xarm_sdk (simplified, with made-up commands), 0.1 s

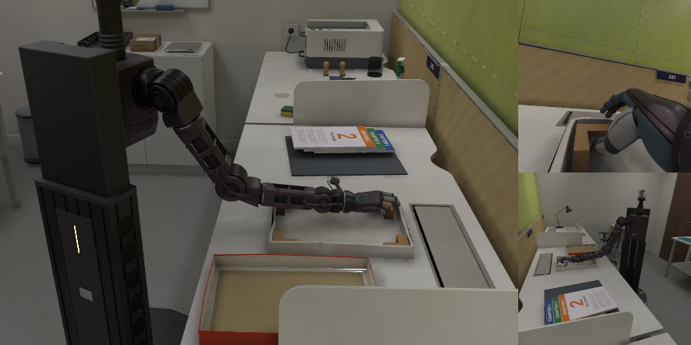R 407 -667 38, 67 -48 -57, -8 -81 59, 44, tips 13 11 105, 20 68 106, 5 68 105, -9 34 55, -18 33 50. Base. Camera -1013 -1043 812, 79 45 -42, 49 -87 -1
arm.set_servo_cartesian([406.7, -666.5, 37.7, 134.1, -35.2, 25.2])
arm.set_gripper_position(464)
arm.move_thumb(12.6, 11.1, 104.5)
arm.move_index(19.7, 67.7, 105.5)
arm.move_middle(5.2, 67.8, 105.4)
arm.move_ring(-8.5, 33.9, 55.1)
arm.move_little(-18.2, 32.8, 49.7)
base.move(0.0, 0.0, 0.0)

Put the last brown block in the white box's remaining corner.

arm.set_servo_cartesian([415.0, -679.9, 37.7, 134.2, -35.2, 25.1])
arm.set_gripper_position(467)
arm.move_thumb(12.4, 11.2, 104.5)
arm.move_index(19.6, 68.6, 105.4)
arm.move_middle(5.2, 68.7, 105.3)
arm.move_ring(-8.6, 33.4, 55.3)
arm.move_little(-18.0, 32.8, 49.8)
base.move(0.1, 0.0, 0.0)
